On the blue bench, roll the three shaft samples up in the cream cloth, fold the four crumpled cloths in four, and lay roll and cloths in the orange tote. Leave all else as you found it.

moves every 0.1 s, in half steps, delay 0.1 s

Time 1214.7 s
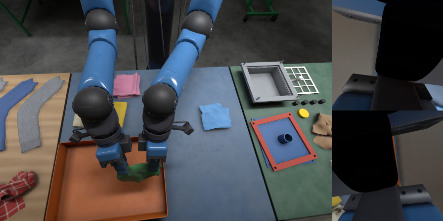C567 R476622247517581443508442419004e454586358 L498621249493581441493558581005e531583357

R503498454493500499500 L503498454493500499500
R503498458494500500500 L504496457494500500500
R505496464494500500500 L505496464494500500500
R505496470 L505498470
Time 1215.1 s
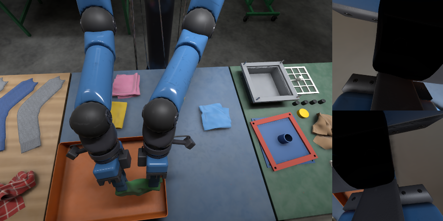C567 R477621239517578440507438422004e455582353 L498621240493578438493562579005e530578352

R506498476496500500500 L506498476496500500500
R503498481 L503498481
R504498488497500499500 L502498488
R501496493 L502498495
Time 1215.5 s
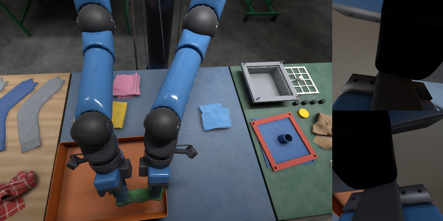C567 R478621233517577438507436423004e455578348 L499621235493576436493564577005e530574348

hold
L500498500
hold
hold
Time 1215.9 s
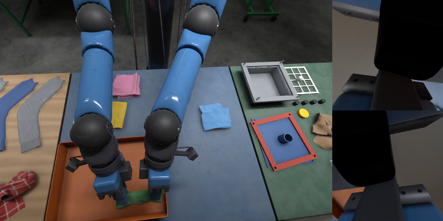C567 R478621232518576437507436424004e455577348 L499621234493576436493564577005e530573347

hold
hold
hold
hold
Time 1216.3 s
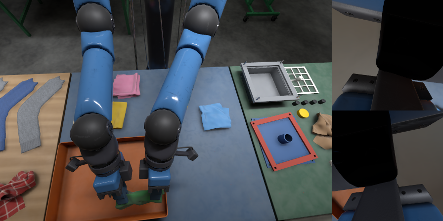C567 R478621232518576437507436424004e455577348 L499621234493576436493564577005e530573347

hold
hold
hold
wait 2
R500504500 L500504500
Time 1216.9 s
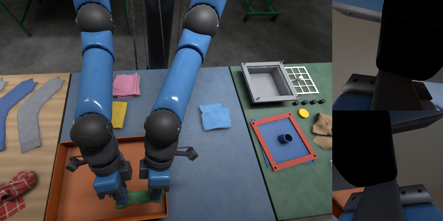C567 R478621232518576437507436424004e455577348 L499621234493576436493564577005e530573347

R500514500e500516500 L500514500e501518502
R501530502e500534500 L501530502e501536502
R501544502e501544502 L501544502e501544502
R500552500e500542500 L499550498e500542500
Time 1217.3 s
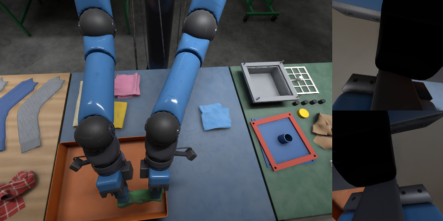C567 R478626232518576437507436424004e455580348 L499626234493576436493564577005e530577347

R500550500e500542500 L499550498e500542500
R500542500e500542500 L500542500e501544502
R500538500e500542500 L499540503e501544502
R498540501e500542500 L499542503e501544502
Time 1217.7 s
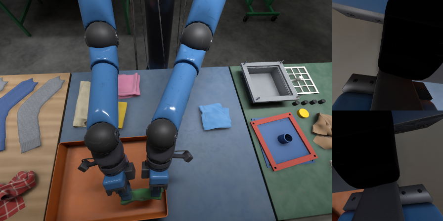C567 R478637232518576438507436424004e455590348 L499637234493576436493564577005e530586347

R498538501e500542500 L500538500e501544502
R500528500e500542500 L500526500e501544502
L500512500
hold
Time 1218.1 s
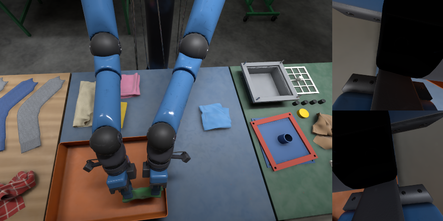C567 R478644232518576437507436424004e455599348 L499644234493576436493564577005e530596347

hold
hold
hold
L500500500
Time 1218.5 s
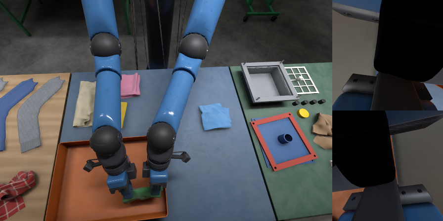C567 R478644232518576437507436424004e455600348 L499644234493576436493564577005e530596347

hold
hold
hold
L500498500498500501500
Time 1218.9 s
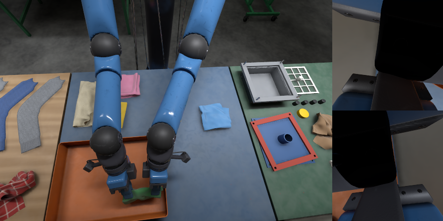C567 R478644232518576437507436424004e455600348 L499644234493576436493564577005e530596347

R500500500497500499500 L499500498496500500500
R500502496496500500500 L501504497496500500500
R499504492494500500500 L500504494493500499500
R499504492491500499500 L501504491491500499500
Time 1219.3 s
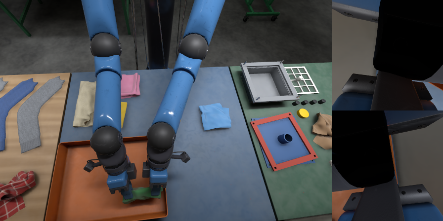C567 R478644231518575436507434425004e455600348 L499644233493575434493566575005e530597347

R500508489487500499500 L500508489488500498500
R499508486485500500500 L499508486487500499500
R499508486484500498500 L499508486485500500500
R499508486486502497500 L500506485484500498500
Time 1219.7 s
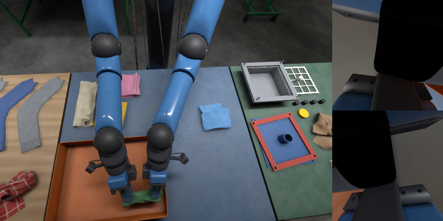C567 R478646228518568429507427432004e455601349 L499646230494568427494573569005e530597348

R499506487487502499500 L499508487487500499500
R500504489489500500500 L498504490489500500500
R500504494491500499500 L500504494491500499500
R499502496 L500502496
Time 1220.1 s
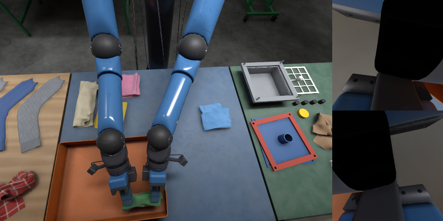C567 R477648225519561423505421439004e455602349 L499648227495561421494579561005e529597348

R499502498497500499500 L499500498497500499500
hold
hold
hold
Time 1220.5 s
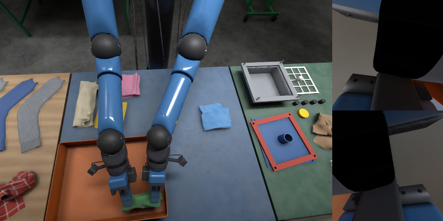C567 R477648225519560422505420440004e455602349 L499648227495560420495580560005e529596347

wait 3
R501502502 L501502502
R500504506 L500506504
R499508509501500502500 L499508509
R500510511 L500510511
R500510515502500499500 L500512515503500501500
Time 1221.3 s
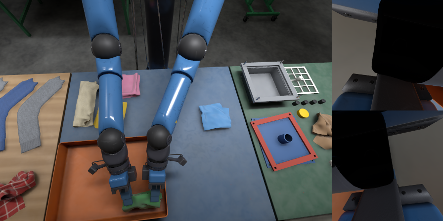C567 R477649226518560422505420440004e455603350 L499649228495560420495580560005e529598349

R499510518 L499510518
R497508519503500501500 L497506520503500501500
R498506522504500500500 L498504522504500500500
R498502522504500500500 L498504522
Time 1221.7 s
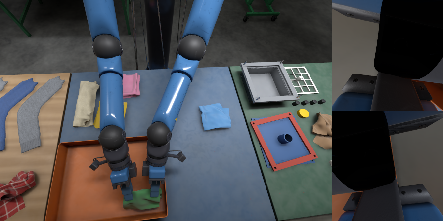C567 R477652229518561423505421438004e454605353 L498651231494561421494579561005e530601351

R497502525504500500500 L499502524504500500500
R498502522504500500500 L499504524504500500500
R498504522504500500500 L498504522504500500500
R498504522504500500500 L498506522506500500500
